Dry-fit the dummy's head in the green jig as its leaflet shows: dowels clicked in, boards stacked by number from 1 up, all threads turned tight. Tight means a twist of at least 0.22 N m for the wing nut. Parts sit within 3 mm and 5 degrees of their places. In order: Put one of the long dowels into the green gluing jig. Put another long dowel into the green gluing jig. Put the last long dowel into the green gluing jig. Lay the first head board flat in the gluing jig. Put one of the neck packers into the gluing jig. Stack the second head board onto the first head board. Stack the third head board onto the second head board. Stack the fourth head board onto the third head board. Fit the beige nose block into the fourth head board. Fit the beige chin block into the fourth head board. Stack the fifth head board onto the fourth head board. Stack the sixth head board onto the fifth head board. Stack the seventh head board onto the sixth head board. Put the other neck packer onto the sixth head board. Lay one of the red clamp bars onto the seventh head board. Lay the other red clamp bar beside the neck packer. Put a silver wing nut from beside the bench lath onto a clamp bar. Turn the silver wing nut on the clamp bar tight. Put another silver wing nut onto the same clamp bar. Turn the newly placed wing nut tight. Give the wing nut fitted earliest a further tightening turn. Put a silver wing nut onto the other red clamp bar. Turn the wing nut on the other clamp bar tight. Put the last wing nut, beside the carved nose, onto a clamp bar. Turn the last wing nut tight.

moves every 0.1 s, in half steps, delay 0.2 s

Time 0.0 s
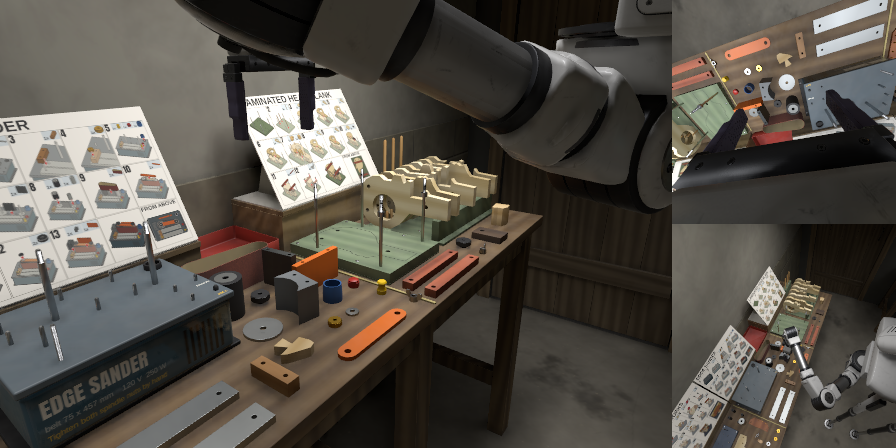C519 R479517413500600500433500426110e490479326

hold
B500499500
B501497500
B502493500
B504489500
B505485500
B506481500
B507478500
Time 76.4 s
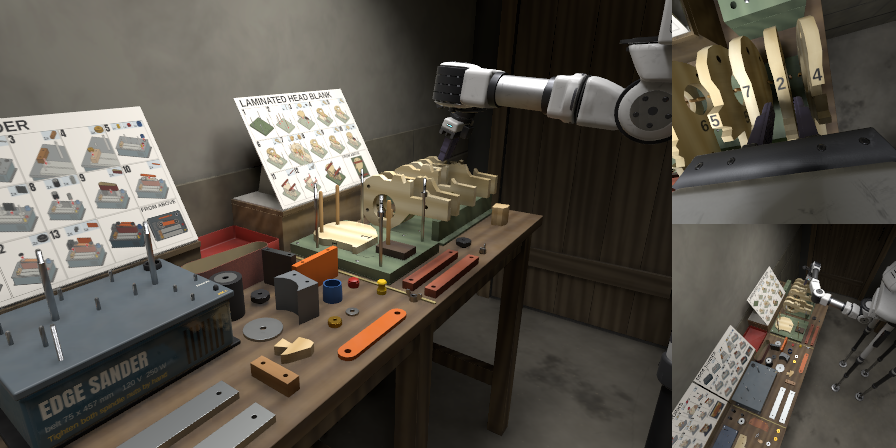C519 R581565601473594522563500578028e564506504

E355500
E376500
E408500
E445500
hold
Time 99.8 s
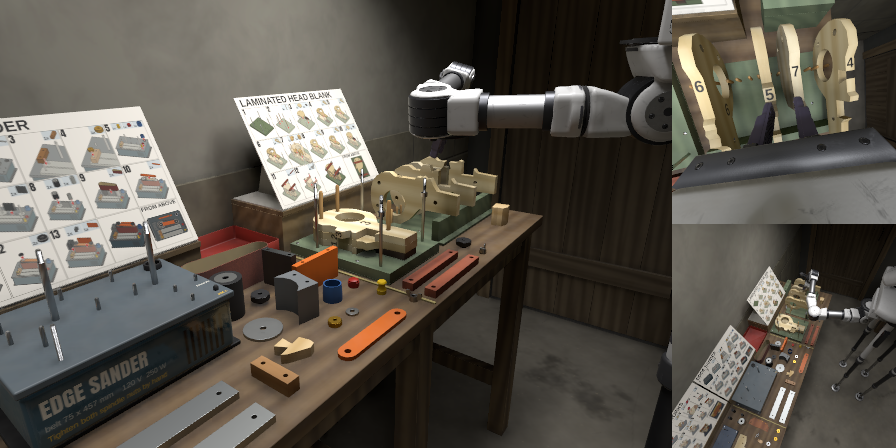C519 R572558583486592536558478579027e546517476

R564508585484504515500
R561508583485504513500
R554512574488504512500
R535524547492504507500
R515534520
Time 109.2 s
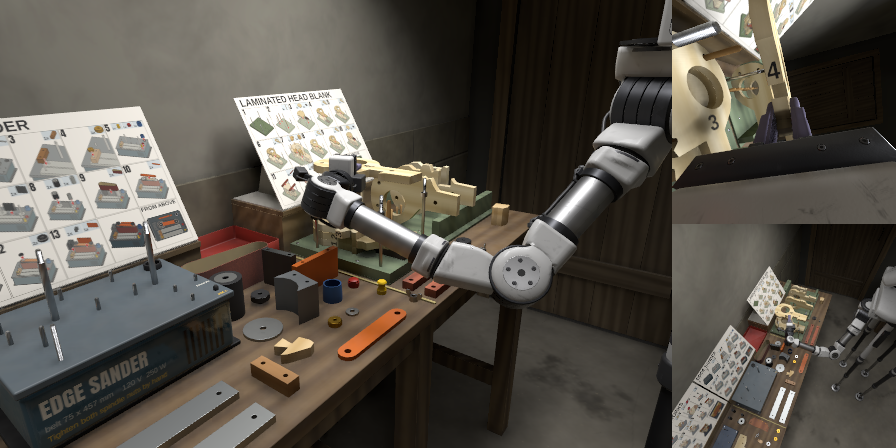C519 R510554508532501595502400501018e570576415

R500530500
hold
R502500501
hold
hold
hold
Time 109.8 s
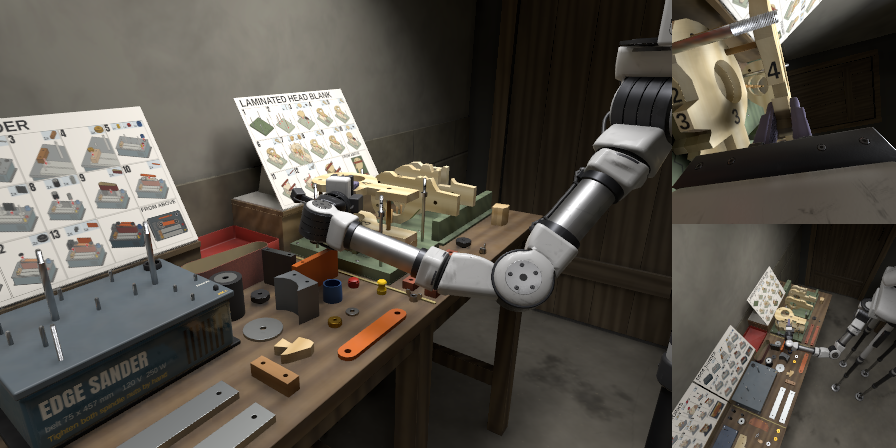C519 R509563507532500595501400500018e572578417

hold
R500508500501500498500
R501518498
R501524498
R501524498
R498524499
R498522499
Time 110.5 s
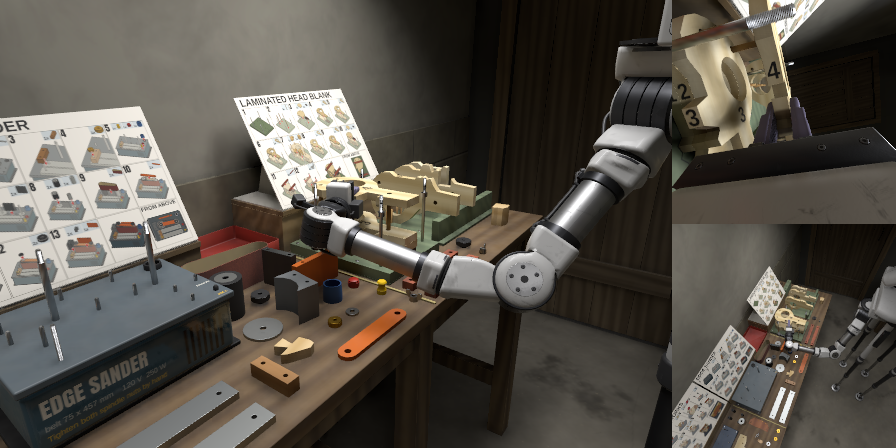C519 R509566507532500595500400500018e573579417

R498512499501500498500
R500504500
hold
hold
R500500500500500500510
R500500500500500500506
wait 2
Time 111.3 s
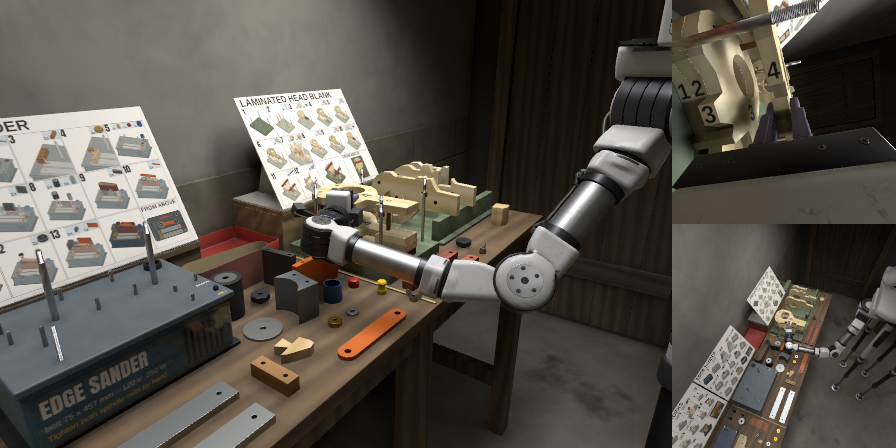C519 R509570507532500595499400500018e574580418

hold
hold
R499500497496500503503
R498508495484500506500
R497514492476500509508
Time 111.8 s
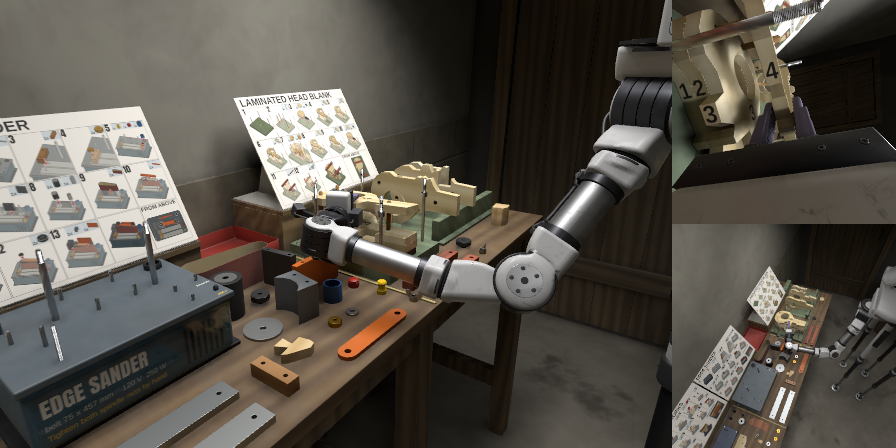C519 R509571507532500595499400500024e574580418

R497520492471500511500
R497522492471500511504
R497522492471500511500
R497520492472500509503
R498516495470500508500
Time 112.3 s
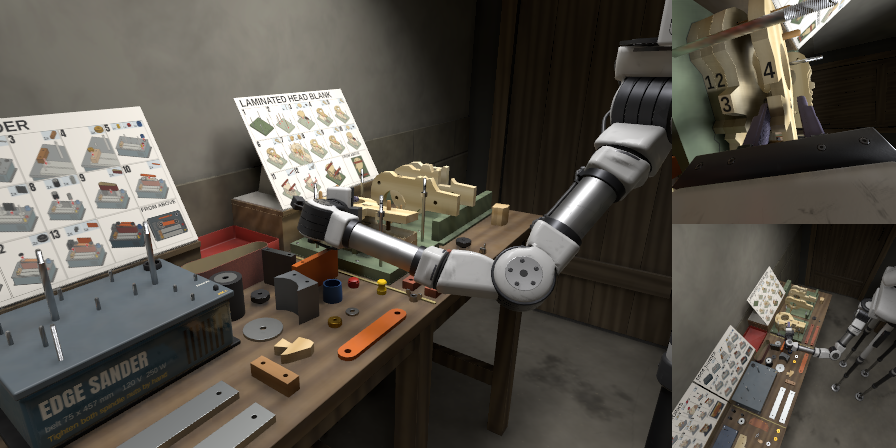C519 R508575505531523592507403522036e571576414

R498510495469500510500
R499506493471500511500
R497504488476500509500
R493502481487500505500
R492504479495500502503
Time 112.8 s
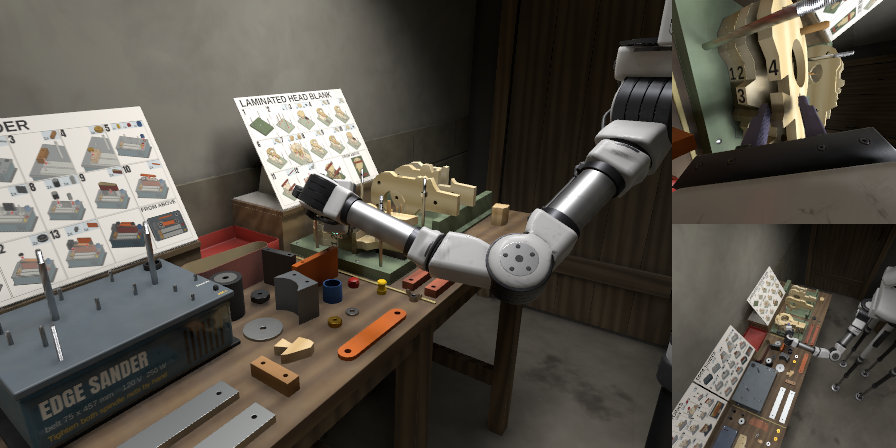C519 R508578503528548583515412546039e567570409

R495508482
R495502487
R495488487
R494470484
R494460484
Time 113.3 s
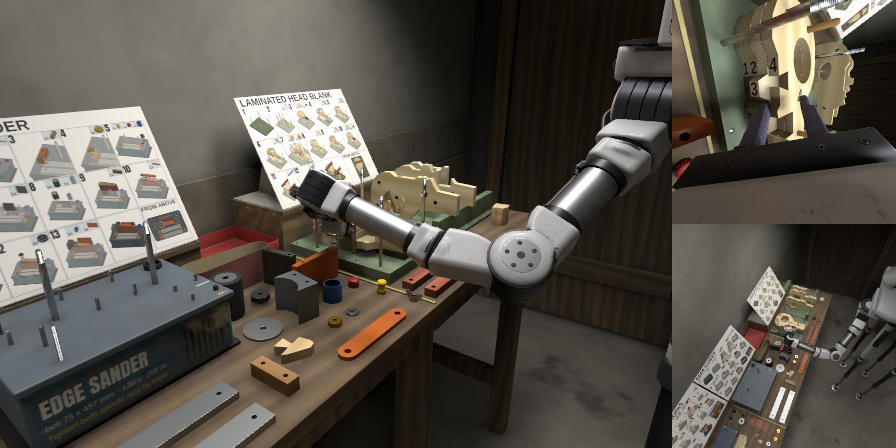C519 R506579499527552581516415550042e567568407

R497464488
R498478495
hold
hold
hold
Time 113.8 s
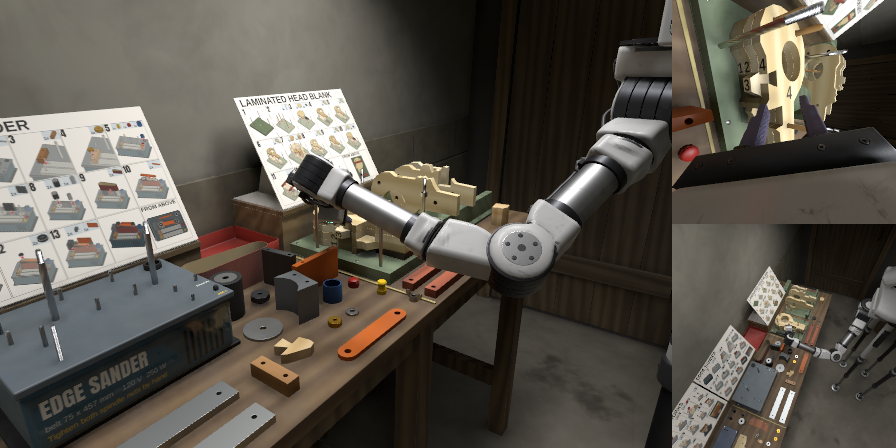C519 R505571496527552581516415550042e565564405

R500476496498500499500
R495458487493496497511
R485470456479486488500
R477502421465476481521
R470518398456468477500e500456458
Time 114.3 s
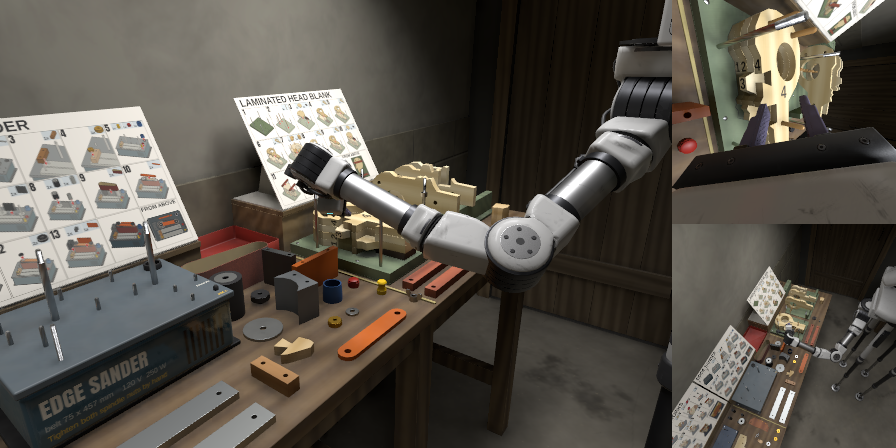C519 R504566495527554580514416553042e564561404

R468520390452464475528e502454459
R467520387452460475500
R467520387452458480500
R467518387453456482500
R467518385454454485500
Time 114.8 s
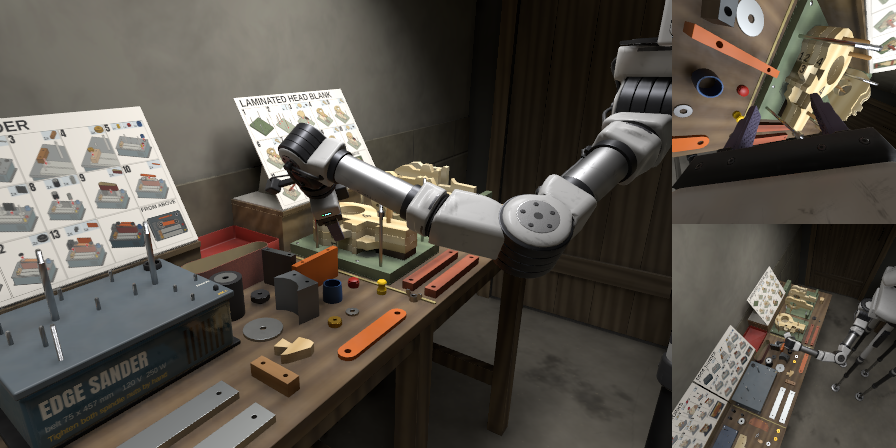C519 R497570468519577560478443579070e564550394

R467522387457454489500
R468526390458454491500
R467534392460452495500
R468540393461452499500
R469544395462452502500
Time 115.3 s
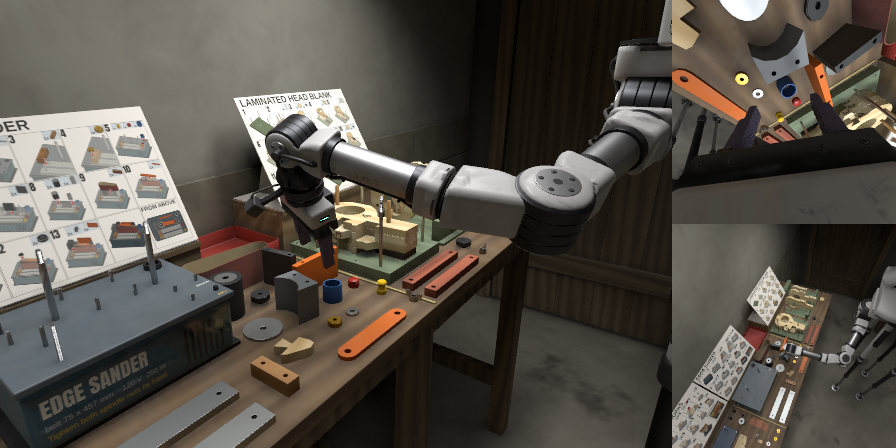C519 R488576440509594533440479577070e565539386

R470546398463452503500
R473548410470458503500
R478548428474466503500
R487546457484480501500
R495544482
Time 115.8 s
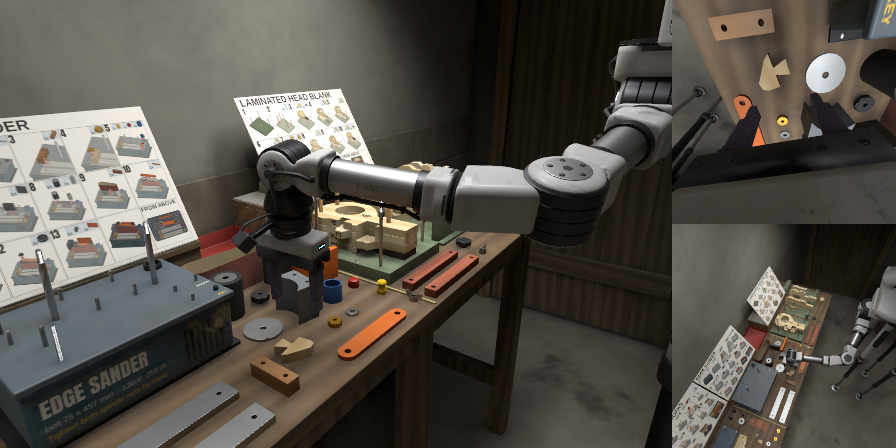C519 R481588415500600505414498551070e567535383

R499528497
R501512503
Re502506501
hold
hold
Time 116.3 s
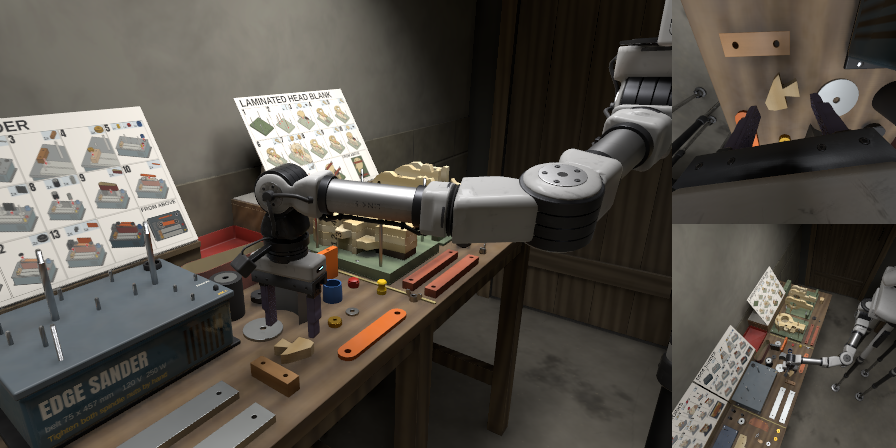C519 R480595411500600500411500546070e566537384

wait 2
R500516496500498500500
R501534494
R503544495498498499500
R504538497
R501522498
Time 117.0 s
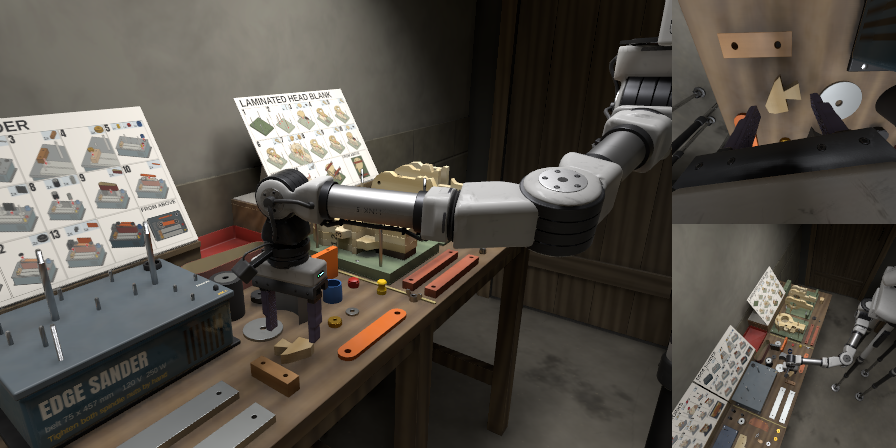C519 R480598410500600500411500545070e567539384

R500508500
hold
R500500500500500500460
R500500500500500500460
R500500500500500500460
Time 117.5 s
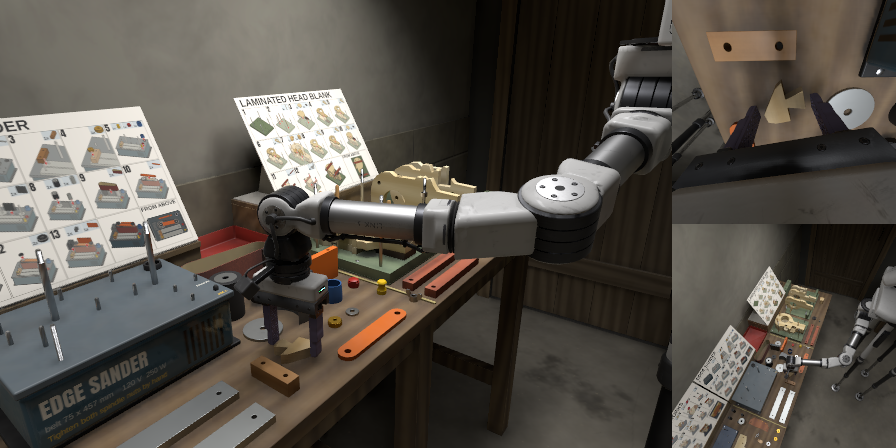C519 R480603410500600500410500545070e567541385

R500500500
R500500500500500500460
R500500500500500500490
R500500500500500500490
R500500500500500500490
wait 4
R502472501
R502440505500504500500
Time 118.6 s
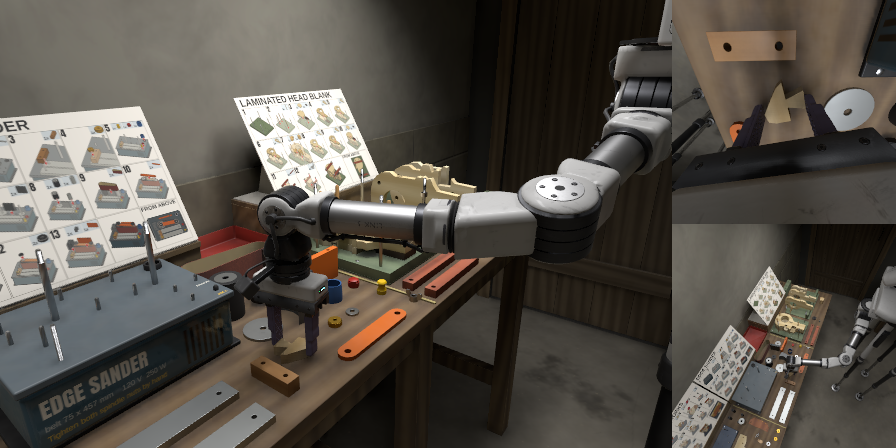C519 R480603410500600500410500545055e567541385

R505414522500512500500
R509408542500522500500
R510408555500530500500
R511412561500534500500
R515428571501540498500
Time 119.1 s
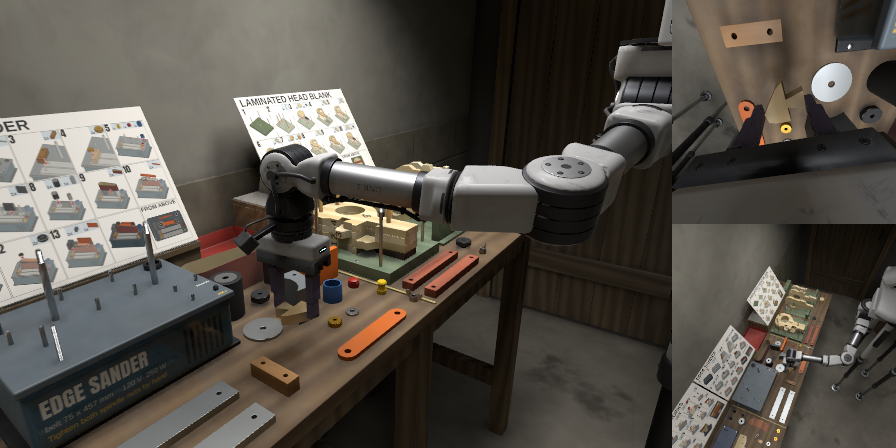C519 R482586416499600499416500554055e566534383

R517444581501544498500e480482519
R519464593501550498500
R521480602500556500500
R523488608500560500500
R524492609502560501500
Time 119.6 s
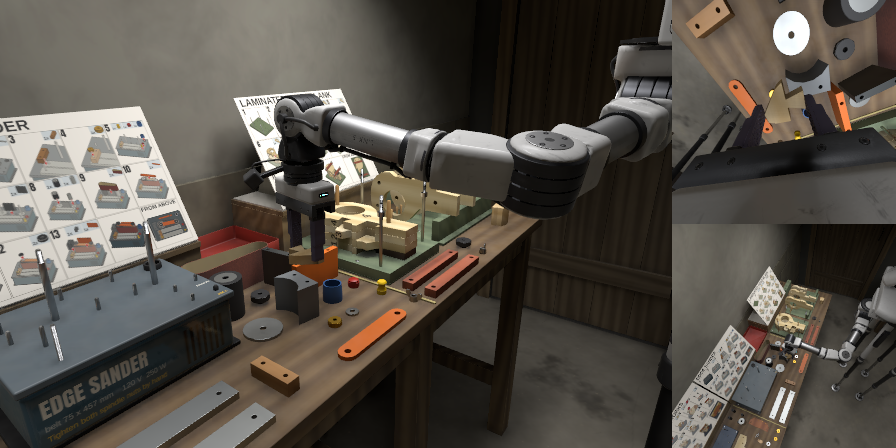C519 R486571436500600499442500582055e562527386

R524492609503560499500
R522492609500560500500
R522492609500560500500
R524494610500560500500
R524494610501560498500
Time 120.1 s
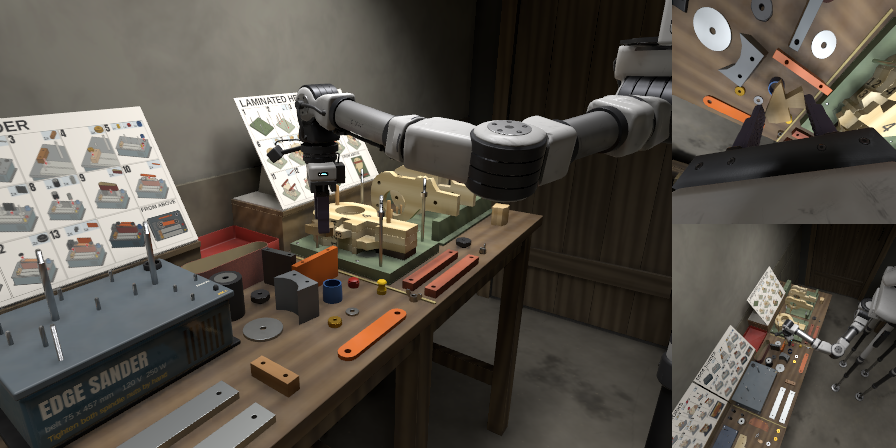C519 R492569464499600499492500600055e554525397

R522494609500560500500
R522498609502560501500e471498572
R522506605502558501500e476504570
R518520588502548501500
R513530566500536500500
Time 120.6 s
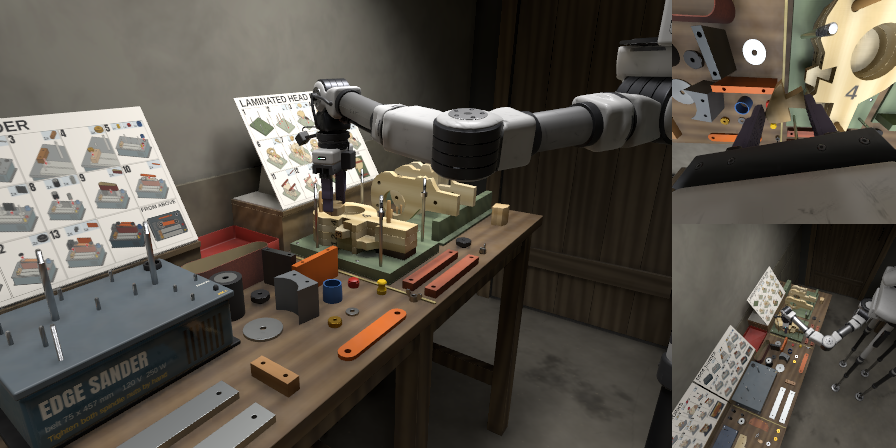C519 R498568492500600500544500590055e546522414

R508540535500520500500
R503542512
R502528501
R500512500
hold
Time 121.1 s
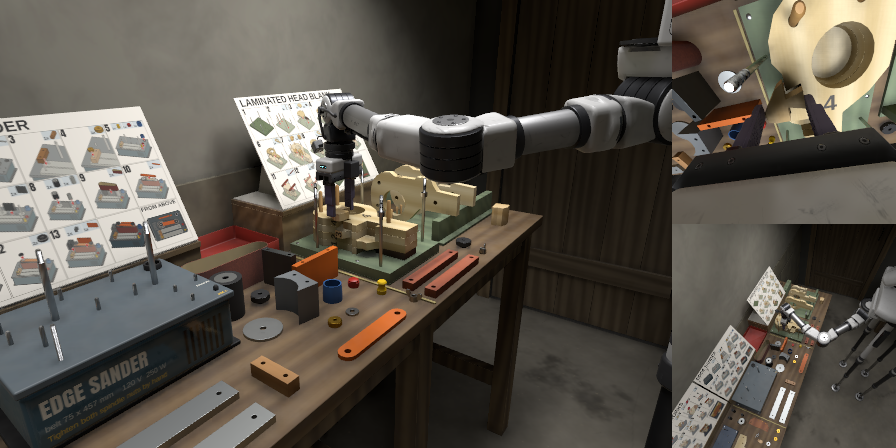C519 R500576503500600500563500578055e543526424

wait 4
R501508498
R501514498500502500500
R501514498
hold
hold
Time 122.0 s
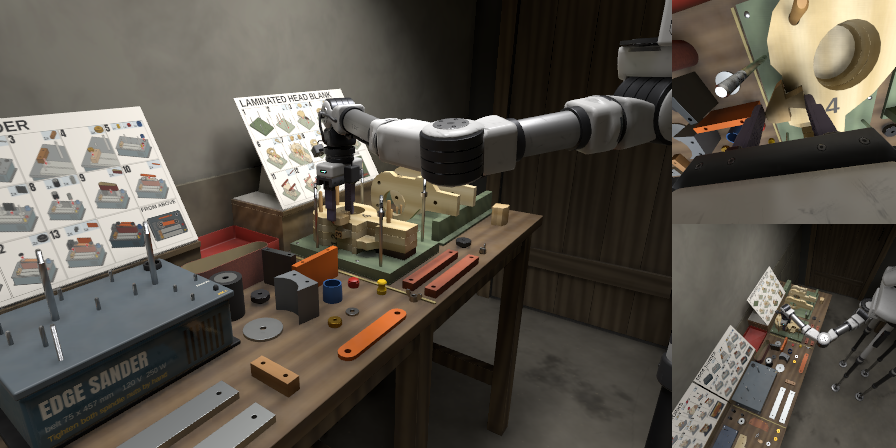C519 R500578503500600500563500578055e543527423

hold
R500506500
R500512500500500500510
R500510500500500500509
hold
hold
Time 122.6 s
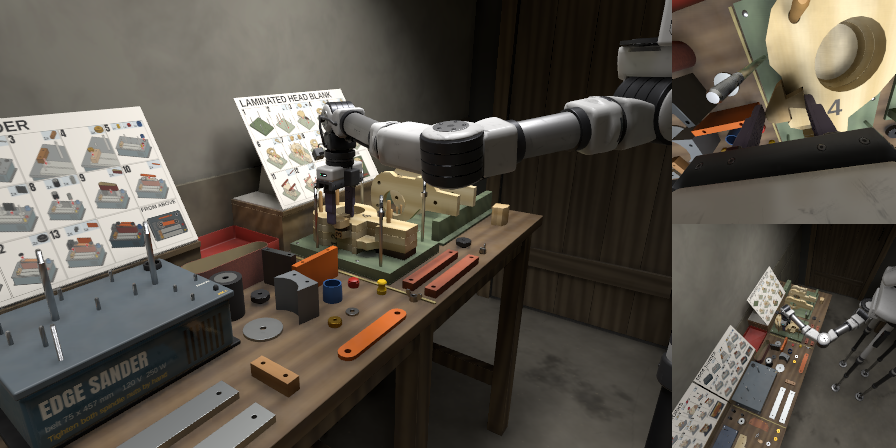C519 R500580503499600500563500577055e543528423

hold
hold
hold
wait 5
R504474502
R513448506500504500500
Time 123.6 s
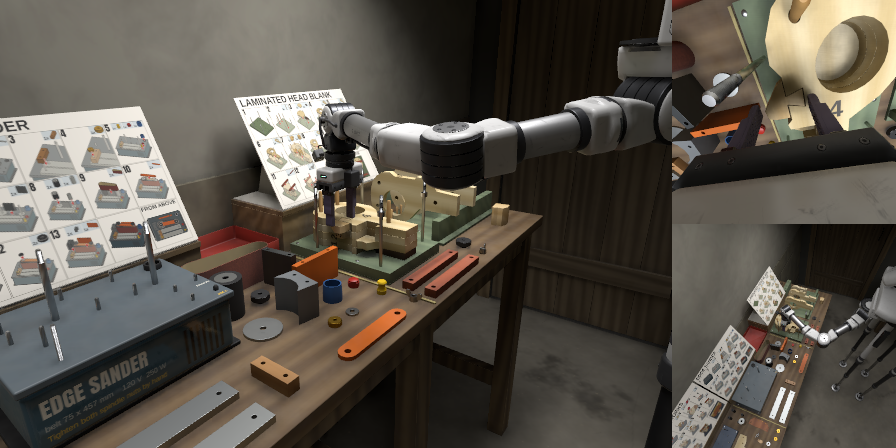C519 R500580503499600500563500577064e543528423

R541442521500514500500
R573458538500526500497
R592472549500532500500
R596478554500534500500e495502524
R598486555501536498497e495504531
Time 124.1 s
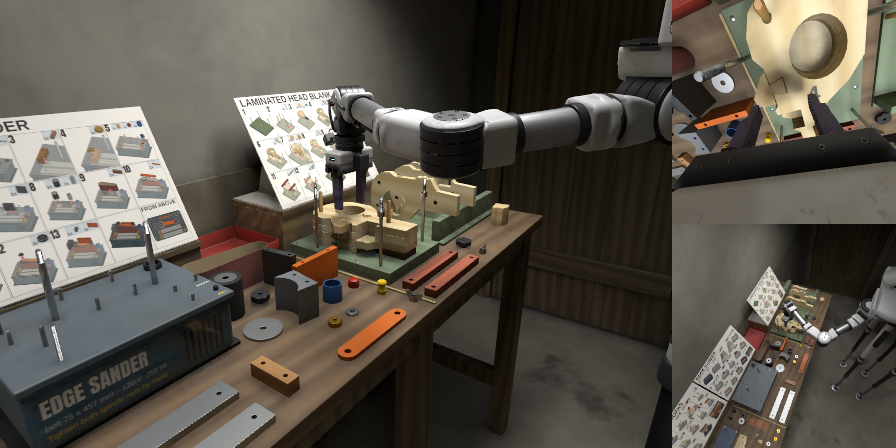C519 R508571507499600500570500571064e543524424

R601494554499536497500e494504537
R601498554498536499500e493494539
R601500554500536500500e492472540
R601500554501536498500e493470548
R601498554501536498497
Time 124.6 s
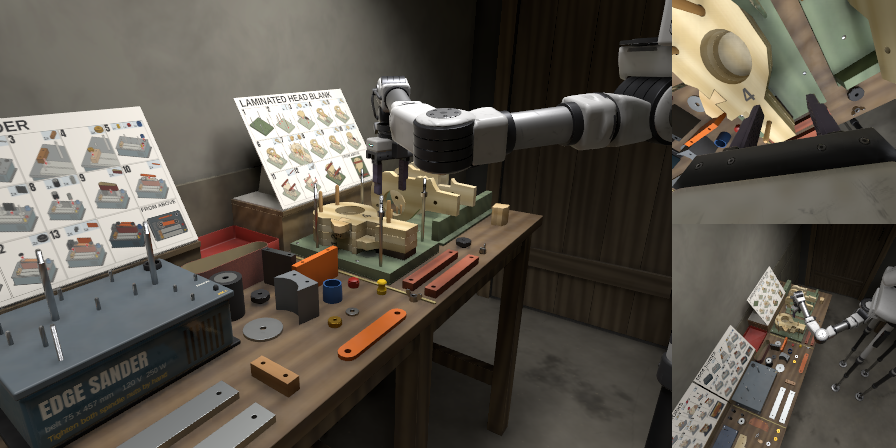C519 R533568520499600500589501546060e541523431

R601498554501536498500
R601500554500536500500
R601500554500536500500
R601500554500536500500
R598500555500534500500
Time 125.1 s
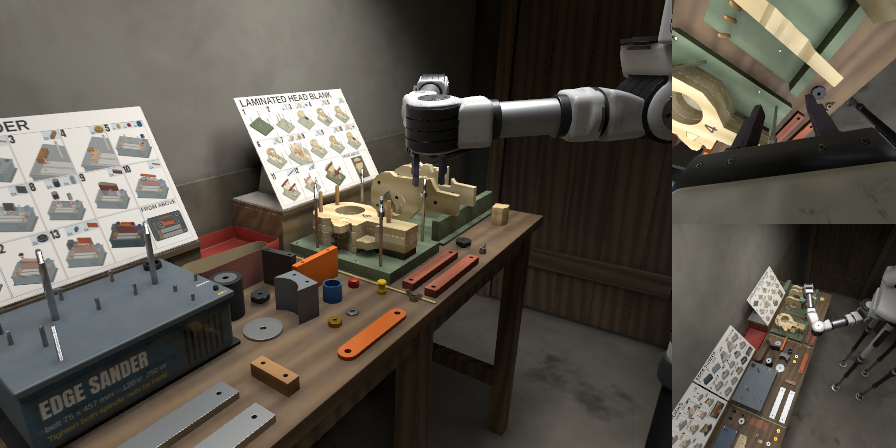C519 R559568534499600500599501516057e540519446

R600500555501536498500
R601500554501536498500
R599502553500536500500e527504590
R597510552500534500500
R594522550500532500500
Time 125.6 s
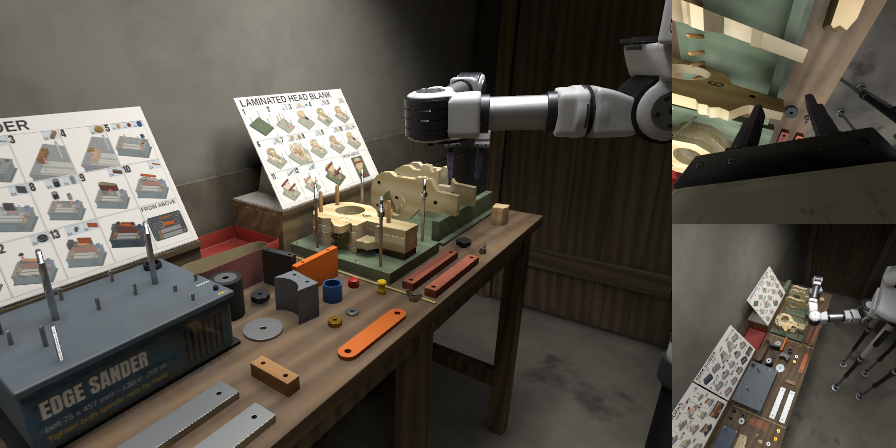C519 R584568548500600500599500484057e543517468

R590538549500532500500
R584550546500530500500
R574558539501526498500
R560558532501522498500
R537554520501514498500
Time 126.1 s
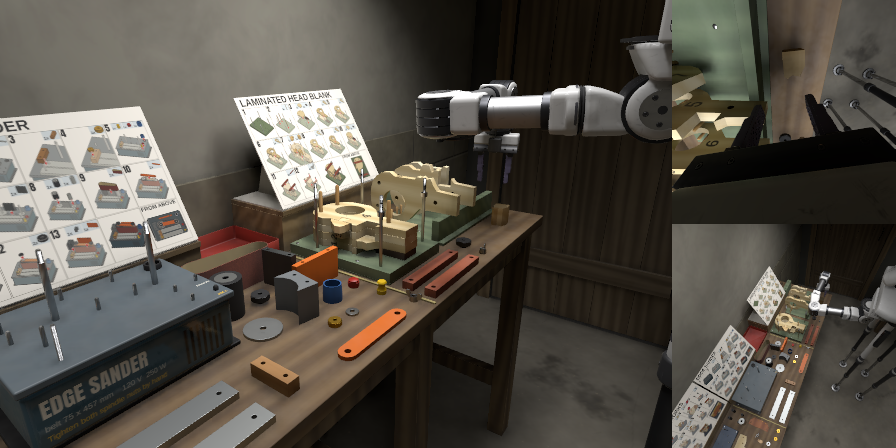C519 R608575561499600500590501457057e553520489

R516548508
R502530501
hold
hold
hold
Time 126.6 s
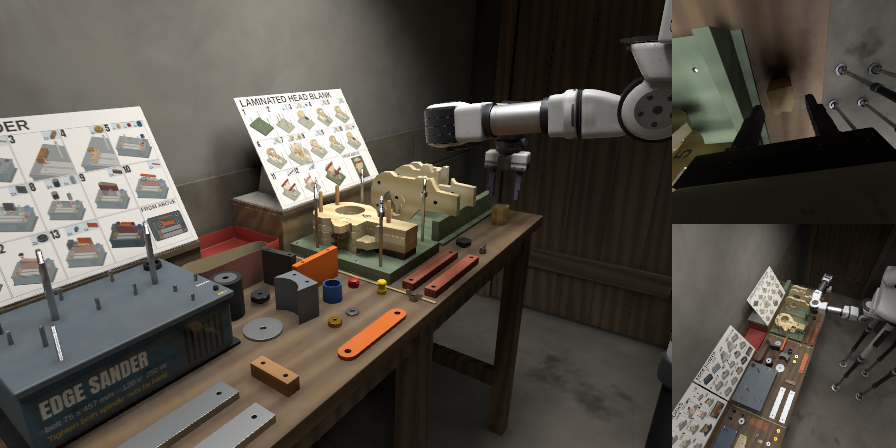C519 R616587565500600500585500447057e558526496

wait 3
R500518504
R498536508499502502500e506520505
R497544507e507528503
R498540504e504524500
R500524500
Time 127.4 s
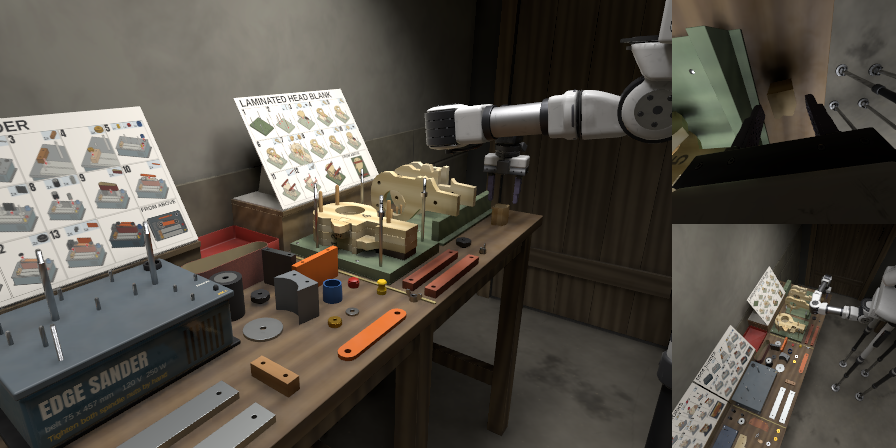C519 R616591566500600500585500447057e559528496

hold
hold
R500500500500500500460
R500500500500500500460
R500500500500500500460
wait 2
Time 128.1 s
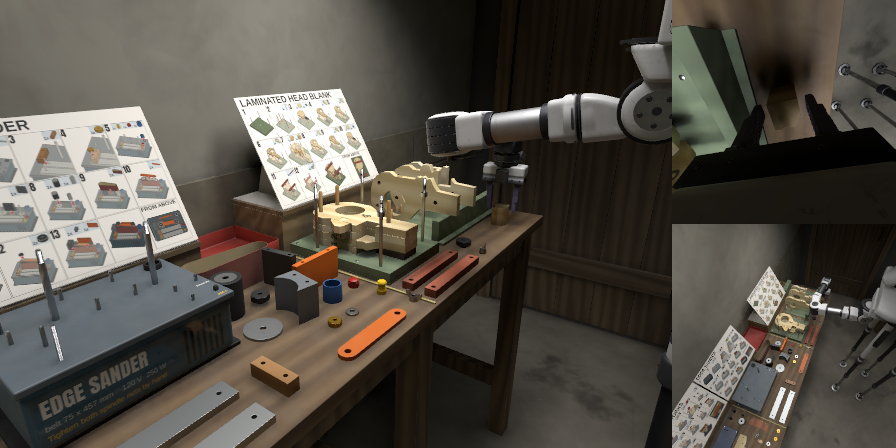C519 R616596566499600500585500447057e559531497

R500500500500500500460
R500500500500500500490
R500500500500500500490
R500500500500500500490
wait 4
R496468498
R491436496
R476408485
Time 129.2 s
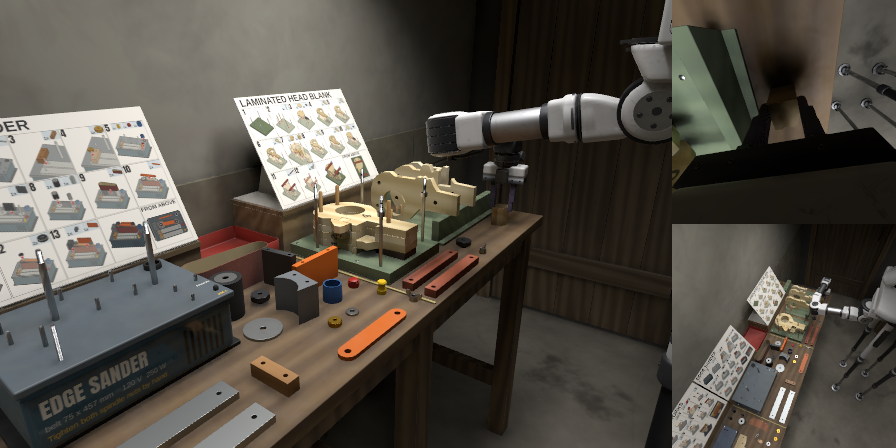C519 R616596566499600500585501447037e559531497

R464402474
R452398466500502500500
R450398466
R450398466
R450398466498502499500e476458456
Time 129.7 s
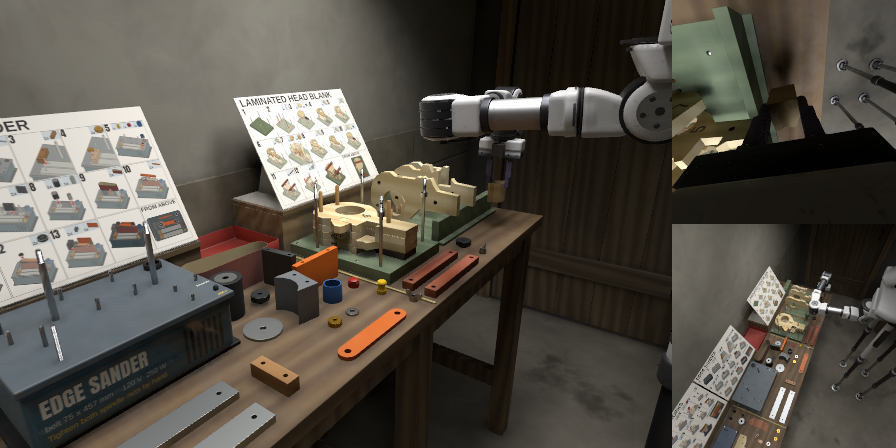C519 R609575562499600500584501446037e554520491

R448400465e479438450
R448400465e484420449
R450400466500502500500e489406442
R448402465e493416439
R443420462500502500500e493440439
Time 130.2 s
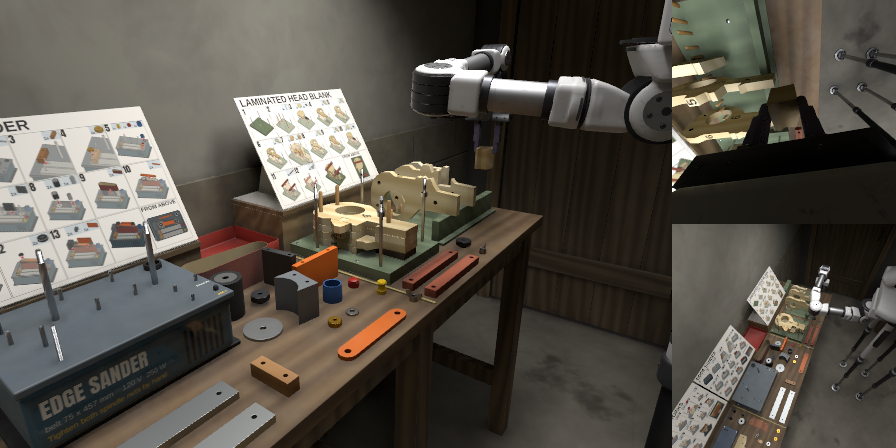C519 R596549553500600500584500445037e547505478

R436444457e490466436
R426476450499502502500e490470422
R416502443500504500500e489484411
R412522439
R409534435498502499500
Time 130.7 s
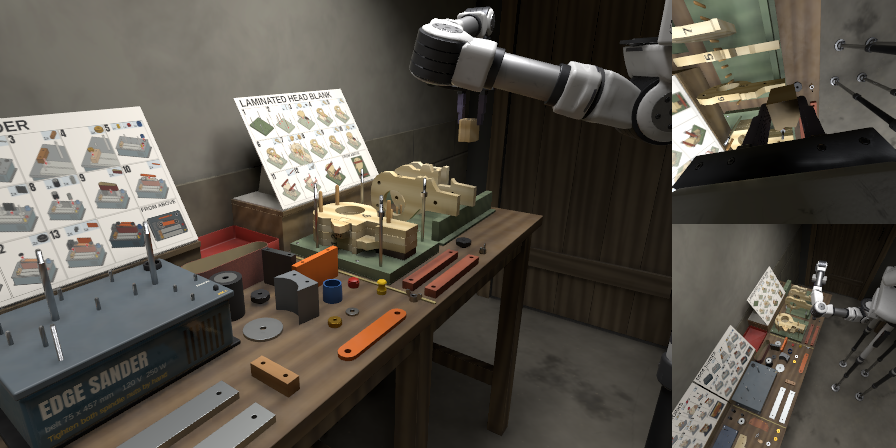C519 R581531542500600501583501444037e545490461

R408538437497504501500
R408538437
R409536435500504500500
R407536435
R406536436500502500500
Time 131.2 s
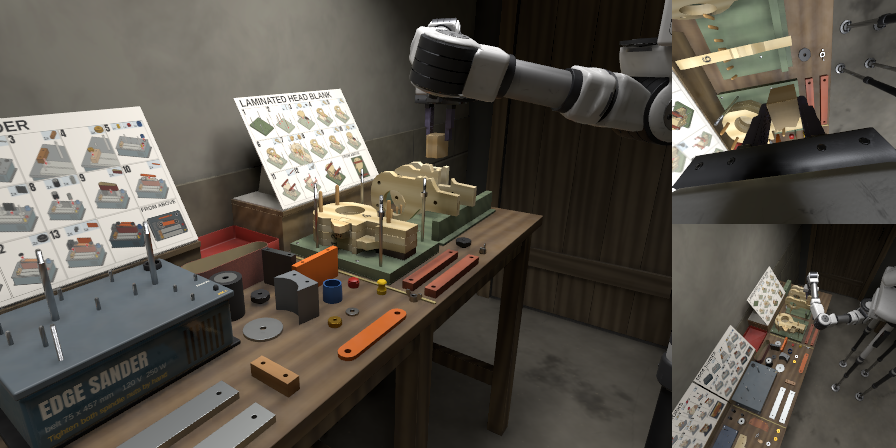C519 R558539526500600500581500441037e542496439

R408538437499504502500
R408536437
R406536436500504500500
R406536436
R415542441500502500500
